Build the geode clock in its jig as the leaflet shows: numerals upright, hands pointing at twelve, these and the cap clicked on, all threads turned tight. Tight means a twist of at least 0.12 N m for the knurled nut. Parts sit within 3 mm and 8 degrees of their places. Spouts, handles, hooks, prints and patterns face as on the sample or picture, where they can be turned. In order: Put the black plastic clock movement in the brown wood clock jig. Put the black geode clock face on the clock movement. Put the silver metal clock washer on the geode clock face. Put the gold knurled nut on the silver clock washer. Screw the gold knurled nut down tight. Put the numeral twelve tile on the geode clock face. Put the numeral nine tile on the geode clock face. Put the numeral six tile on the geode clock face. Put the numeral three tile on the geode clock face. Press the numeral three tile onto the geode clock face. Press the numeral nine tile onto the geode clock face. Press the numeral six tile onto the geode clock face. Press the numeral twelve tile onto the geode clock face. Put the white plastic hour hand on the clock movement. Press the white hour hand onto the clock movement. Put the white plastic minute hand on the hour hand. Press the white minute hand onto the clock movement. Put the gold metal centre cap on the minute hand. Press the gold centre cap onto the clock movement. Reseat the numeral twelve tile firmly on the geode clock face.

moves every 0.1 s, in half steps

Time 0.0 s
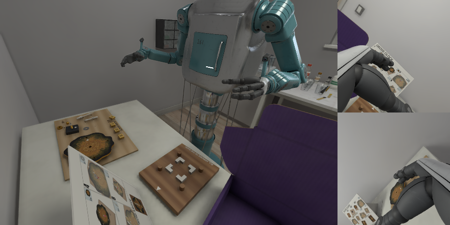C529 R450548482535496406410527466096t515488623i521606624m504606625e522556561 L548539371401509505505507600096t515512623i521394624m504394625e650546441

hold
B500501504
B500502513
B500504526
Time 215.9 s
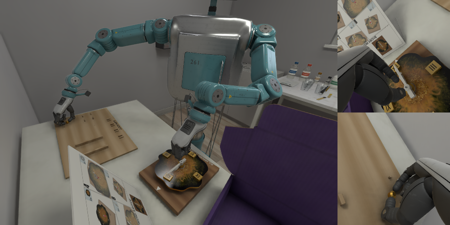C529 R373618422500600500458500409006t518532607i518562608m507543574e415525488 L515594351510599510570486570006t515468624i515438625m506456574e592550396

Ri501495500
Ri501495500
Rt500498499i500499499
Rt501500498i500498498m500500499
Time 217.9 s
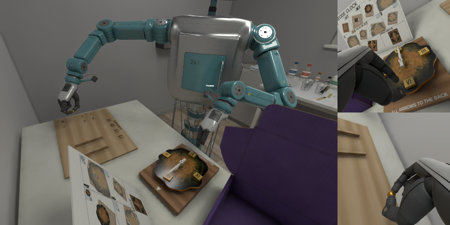C529 R392596412499600500474500403002t518534606i519558608m507545565e414514497 L534594368481598499550511586006t515468624i516438625m506456574e624567411

R609486444501472497500 L556506497490480521500
R611496443502472499500 L547510488492484517500
R612500444500472500500 L535516484492488513500
R612500444499472498500 L525520484494490509500
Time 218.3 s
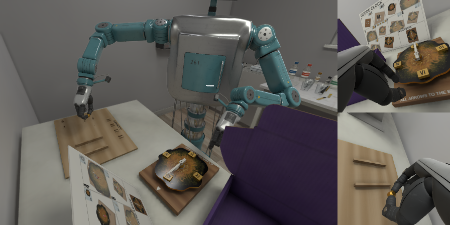C529 R416594400499600500494500400002t518534606i519558608m507545565e414517491 L544596366469594489537523590006t515468624i516438625m506456574e636569421

R612502444499472498500e502522444 L515522490
R611500443500472500500e504518433 L506520494499498503500
R610500445500472500500e509524432 L501516497
R610500445500474500500e514528429 L500510500
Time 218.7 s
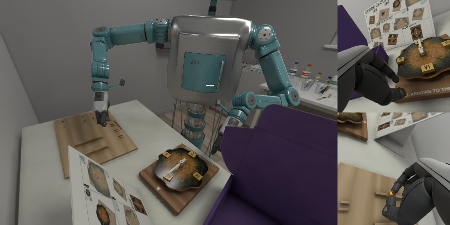C529 R440594388500600500515500401002t518534606i519558608m507545565e415522477 L546600365466593487534525591006t515468624i516438625m506456574e637570423

R610502445500474500500 L500504500
R611500443500472500500
R610500445499472498500
R610500445499472498500
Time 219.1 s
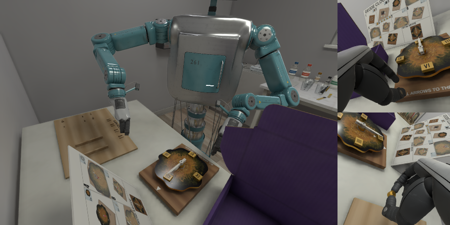C529 R463594377500600500535500406002t518534606i519558608m507545565e420528460 L546601364466593487534525591006t515468624i516438625m506456574e637570424

R610500445500474500500e546518413
R612500444500474500500e554512410
R611500443500472500500e562510415 L500500500
R609500444500472500500e569510419
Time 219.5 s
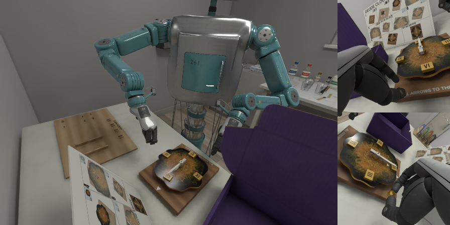C529 R487594365500600501553501415002t518534606i519558608m507545565e432531441 L546600365466593487534525591006t515468624i516438625m506456574e637570424

R605500449500474500500e574508426
R597502451500476500500e575508435
R581510459499480498500e569510448
R565518468499484498500
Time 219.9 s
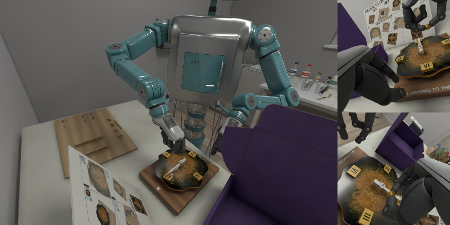C529 R508595354500600501567501426002t518534606i519558608m507545565e448533427 L546601365466593487534525591006t515468624i516438625m506456574e637570424

R542526477498490501500t499501500i500495497m500500499
R525530486498494501500
R511526495
R503518498
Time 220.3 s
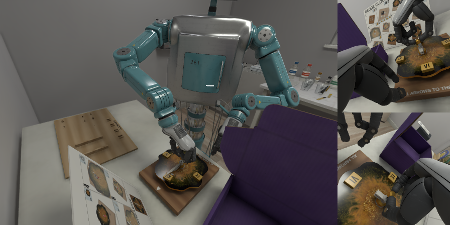C529 R515601351499600501571501430002t517533607i518557608m507545564e456537423 L546601365466593487534525591006t515468624i516438625m506456574e637570424

hold
R498504501
hold
hold
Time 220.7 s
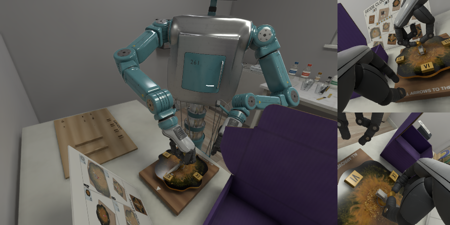C529 R514602351499600500571501430002t517533607i518557608m507545564e456537423 L546601365466593487534525591006t515468624i516438625m506456574e637570424

R499500498501500497500
hold
R497502499
R497504499
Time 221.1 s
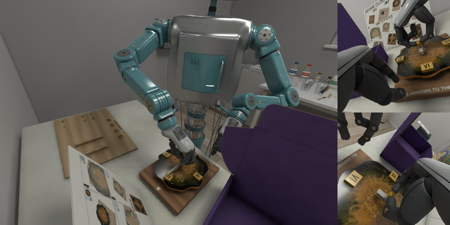C529 R514602351501600501571500430002t517533607i518557608m507545564e456538424 L546601365466593487534525591006t515468624i516438625m506456574e637570424

R500508500
R502508499
R500506500
R500504500
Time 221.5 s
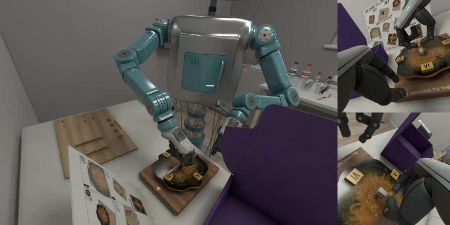C529 R514604351501600501571500430002t517533607i518557607m507545564e456538424 L546601365466593487534525591006t515468624i516438625m506456574e637570424

hold
hold
hold
Ri500498499 Lt500496500i501505500
Rt501500500i500499500
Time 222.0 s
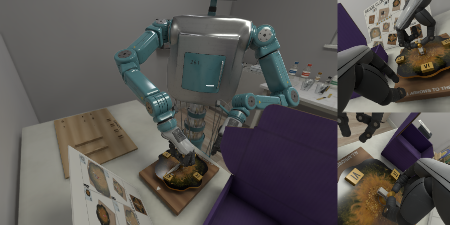C529 R514604351501600501571500430002t517533607i518557607m507545564e457538424 L546601365466593487534525591005t515467624i516439625m506456574e637570424

Rt500499500i500501500 Lt500496500
Rt500498500i500502500 Lt500496500i500505500
Rt500497501i500502500 Lt500496500i500504500
Rt500496501i500503500 Li500505500
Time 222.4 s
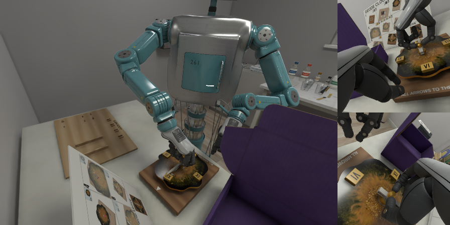C529 R514604351501600501571500430005t518531607i518559608m507545564e457538424 L546601365466593487534525591000t515462624i516445626m506456574e637570424

Rt499495500i499506499m500499504 Lt500496500i501504500
Rt500498499i499505500m500500506 Lt500496500
Rt500500499m500500506
Rm500500506 Lt500495499i501507498m500500499
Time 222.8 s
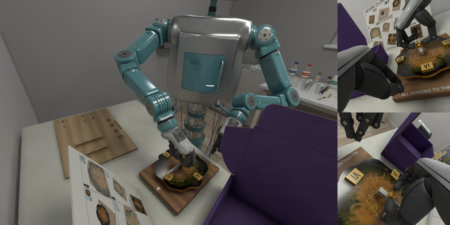C529 R514604351501600501571500430011t517528607i518565608m507544570e457538424 L546601365466593487534525591000t516460625i517447626m506456574e637570424

Lt500495498m500500497
Lt500496498
Rm499500501 Lm500500497
Lm500500497
Rm500500501 Lm500500497
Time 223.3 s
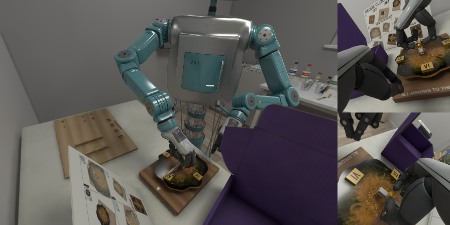C529 R514604351501600501571500430011t517529606i517565608m506544573e457538424 L546601365466593487534525591000t515460624i517449625m506456570e637570424

Rm500500501 Li500504499
Lt500496499
hold
Li501503499
Li501502499
Lt500496499i500501500m500500501
Lt500497499i500499500m500500502
Lm500500503
Lt500496499i501500500
Lt500497499i500499500
Lm500500501
hold
Lm500500501
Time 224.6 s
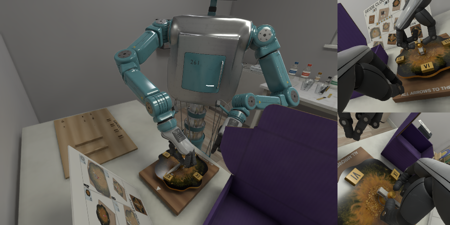C529 R514604351501600501571500430011t517529606i517565608m506544574e457538424 L546601365466593487534525591000t515462625i517450625m506456572e637570424

hold
Li500499500
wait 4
R500496500 L500496500
R500488500 L500488500
R500476500 L500478500
R500466500 L500468500
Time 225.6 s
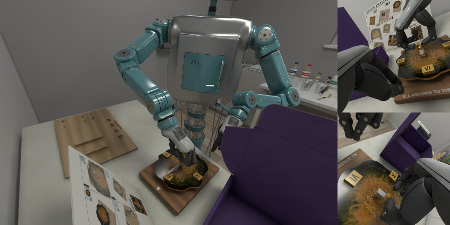C529 R514601351501600501571500430011t517529606i517565608m506544574e456537424 L546598365466593487534525591000t515462625i517450625m506456572e637569423

R496458500502502499500 L497460502
R491452501502506499500 L493460507501502497500
R481452503502512499500 L480464513502508492500
R468458506504520495500 L464472518504512488500
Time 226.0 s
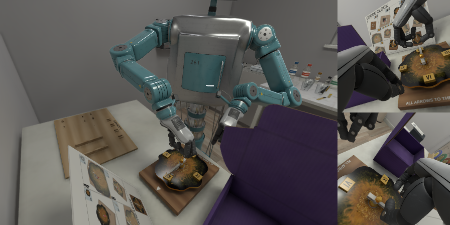C529 R512592351501600501568500426011t517529606i517565608m506544574e452533424 L544590366468594489537523590000t515462625i517450625m506456572e635568419

R452466507505528492500e458478520 L446484516505518485500e449490454
R437480510506538491500 L429500508505524478500e429484446
R428490511508544490500 L418510487504528473500i500498500
R425498513507546488500 L413518461506528472500
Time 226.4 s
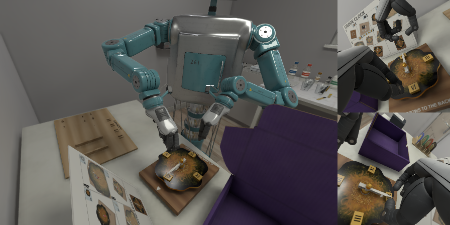C529 R500587353508600504546500411011t517529606i517565608m506544574e442529430 L530589367482598496554513583000t515462625i518450625m506456572e621565408

R431502511505542490500 L420522442504526473500
R443502511503534491500 L433522434501522480500t500497498
R459500507501526494500 L452520441500518486500
R474498505501516497500 L470516457499512491500i500499500
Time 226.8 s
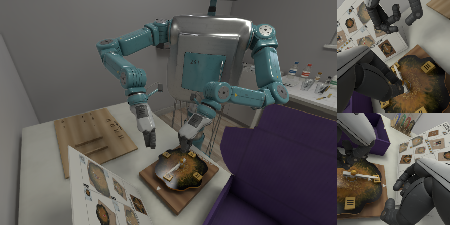C529 R488587355516599503521500402011t517529606i517565608m506544574e435530438 L517594355498600500569501573000t515462624i518450625m506456572e602557399

R485500503501508497500 L484510475t500496499i500500499m500500498
Lm500500497
L501502497500500500500
Li500499500m500500498
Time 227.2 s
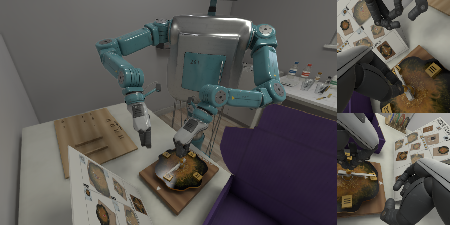C529 R486587356518598503518500402011t517529606i517565608m506544574e433530439 L515595352500600500570500571000t515462624i518451625m506456570e598555398

hold
L499502498m500500499
L500506496
L498510494t500496498
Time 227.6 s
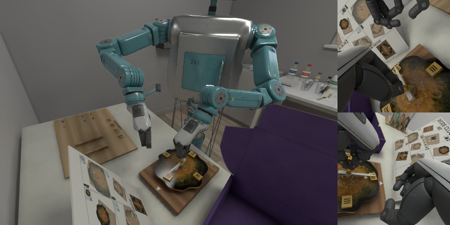C529 R486587356517598503518500402011t517529606i517565608m506544574e434530439 L515596351500600500570500571000t515462624i518451625m506456569e598555398

L497510495i500498500
L498510497
L499508498
L500510500t500493498i500501499
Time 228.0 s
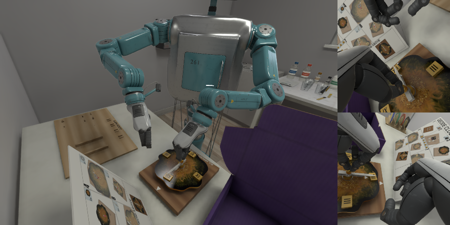C529 R486587356517598503518500402011t517529606i517565608m506544574e434530439 L514598350500600500570500571000t515462623i518451625m506456569e597555398

L503518501t501487496i502508496m500500499
L504524502t502482494i502512494m500500497
L504530502i502514493
L504534502m500500497
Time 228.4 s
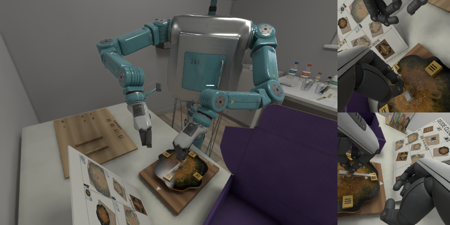C529 R486586356517598503518500402011t517529606i517565608m506544574e434530439 L514598351499600499571502571000t513461623i519453624m507456566e598556398

L504538500t503482495i499512494m500499498
L508540497m500499498
Lm500499498
L507540496502498496500
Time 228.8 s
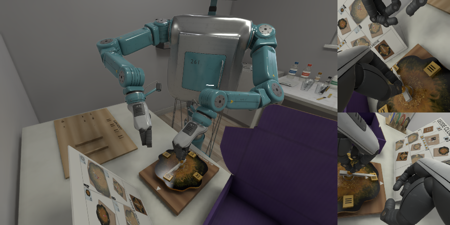C529 R486586356517598503518500402011t517529606i517565608m506544574e434530439 L514598351499600499571502571000t511460624i517451625m507455563e597556399

Lt505483494i503516493
hold
L507534496t505485495i502513494m500500501
L507524496t504494498i500503498m500501505
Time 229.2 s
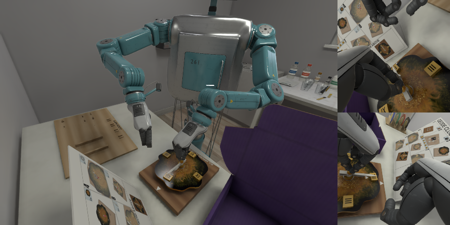C529 R486586356517598503518500402011t517529606i517565608m506544574e434530439 L514598351500600499570501571000t512459624i522454624m507455563e597556398

L504512495t503504500i497491500m500502508
L501500494t503509501i493485501m500500506
L501496494t504510502i496488501m500500506
L500496500t502510502i498493501m500500505
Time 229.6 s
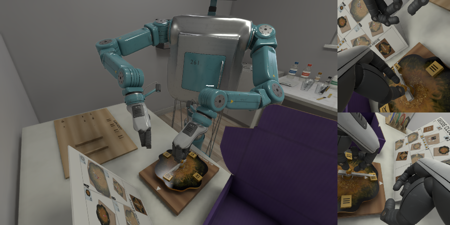C529 R486587355517598503518500402011t517529606i517565608m506544574e433530439 L514598350501600500570500571004t515467624i516440625m507456572e597556398

L500494500t501506501m500500503
L500490500t500501500
L500486500t500498500
L500486500
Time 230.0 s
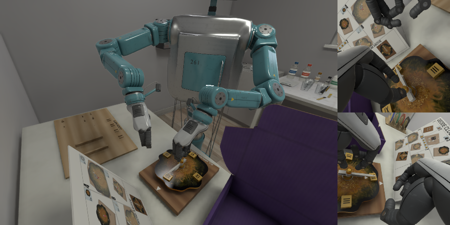C529 R486587356517598503518500402011t517529606i517565608m506544574e433530439 L514595351500600500570500571007t516469625i515439626m507456574e597555398

L500490500t499498500
hold
hold
hold
L508500502t500499500i500501500
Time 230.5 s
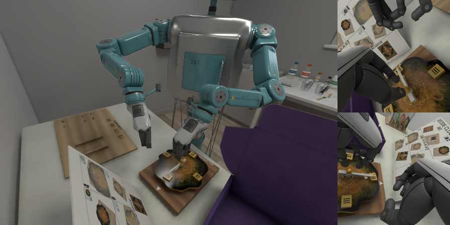C529 R486587356517598503518500402011t517529606i517565608m506544574e434530439 L514594351500600500570500571005t515468625i515439626m507456574e597555397

L519498507500502500500
L533498514500504500500
L549500521500504500500e559508502
L566504529500506500500
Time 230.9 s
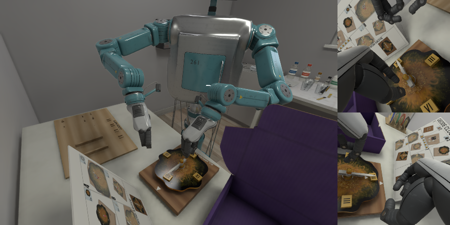C529 R486587356517598503518500402011t517529606i517565608m506544574e434530439 L523594354500600499572500570004t515467625i516439626m507456574e605556398

L579512534500508500500
L576520532500508500500
L565530527502506499500
L546538520502504499500
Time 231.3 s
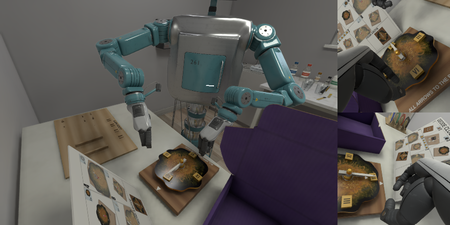C529 R486587356517598503518500402011t517529606i517565608m506544574e433530439 L538599361500600499575500566004t515467625i516439626m507456574e622559402

L529540512
L513538506
L506534501
L500526500
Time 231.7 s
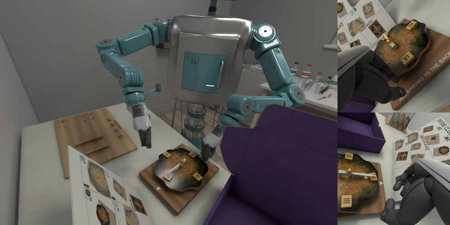C529 R486587356517598503518500402011t517529606i517565608m506544574e433530439 L541607362500600500576500565004t515467625i516439626m507456574e626561406

L499514498
L496506498
L496502498
L497500495
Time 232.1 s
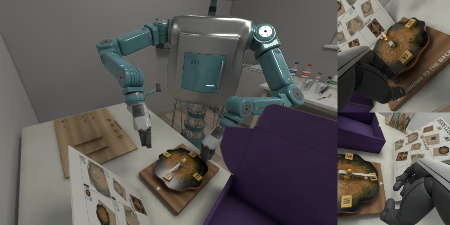C529 R486587356517598503518500402011t517529606i517565608m506544574e433530439 L540608361500600500576500566003t515467625i516441625m507456574e625562406

L498500494
L501500494
L501500494i499497501
Li499496501
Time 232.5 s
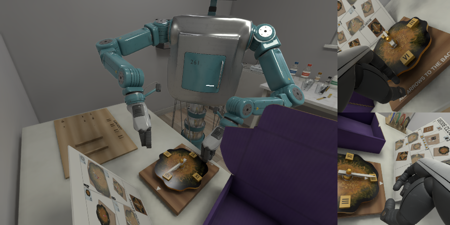C529 R486587356517598503518500402011t517529606i517565608m506544574e433530439 L540608360500600500576500565003t515467625i516442625m507456574e625562406

hold
Li499495501
Li499494501
hold
L500494500i499493501
L502488499
L503480501i499494501
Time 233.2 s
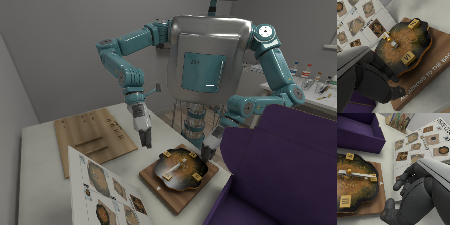C529 R486587356517598503518500402011t517529606i517565608m506544574e433530439 L541606360500600500576500565004t515467625i515439625m507456574e625561406

L502474503
L502478503i500501500
L504484502i500503500
Li500504499
